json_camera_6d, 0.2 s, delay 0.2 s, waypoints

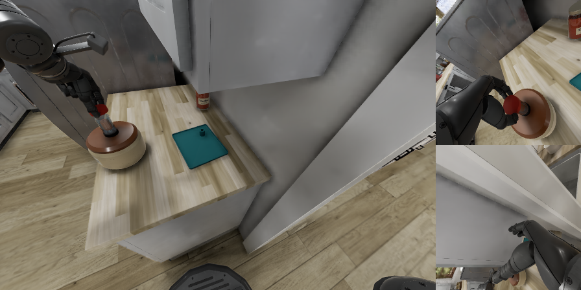R 147 -130 23, -80 -45 40, 55 -25 80, 96, tips 15 -12 123, 21 106 124, 4 106 125, -13 107 122, -28 104 102. L -347 -109 416, -7 68 73, 43 68 -60, 40, tips 14 -17 124, 24 -72 126, 6 -72 125, -10 -42 56, -22 -41 51. Base. Camera 460, 6 -69 -72
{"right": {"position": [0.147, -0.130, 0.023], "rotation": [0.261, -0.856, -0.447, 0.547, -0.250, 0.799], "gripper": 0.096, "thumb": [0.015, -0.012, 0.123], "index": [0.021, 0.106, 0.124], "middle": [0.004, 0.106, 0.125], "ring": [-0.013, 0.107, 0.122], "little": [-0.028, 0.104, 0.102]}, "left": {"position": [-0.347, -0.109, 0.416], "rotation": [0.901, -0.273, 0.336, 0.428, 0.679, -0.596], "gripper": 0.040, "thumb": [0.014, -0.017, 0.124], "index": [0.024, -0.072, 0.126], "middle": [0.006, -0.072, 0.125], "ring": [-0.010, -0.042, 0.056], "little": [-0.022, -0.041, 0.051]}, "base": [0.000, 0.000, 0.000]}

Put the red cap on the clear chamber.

{"right": {"position": [0.148, -0.130, 0.023], "rotation": [0.261, -0.855, -0.447, 0.547, -0.251, 0.799], "gripper": 0.096, "thumb": [0.015, -0.012, 0.123], "index": [0.021, 0.106, 0.124], "middle": [0.004, 0.106, 0.125], "ring": [-0.013, 0.107, 0.122], "little": [-0.028, 0.104, 0.102]}, "left": {"position": [-0.355, -0.105, 0.427], "rotation": [0.902, -0.275, 0.334, 0.429, 0.671, -0.605], "gripper": 0.026, "thumb": [0.016, -0.032, 0.122], "index": [0.023, -0.064, 0.124], "middle": [0.006, -0.064, 0.123], "ring": [-0.011, -0.042, 0.056], "little": [-0.021, -0.040, 0.052]}, "base": [0.000, 0.000, 0.000]}
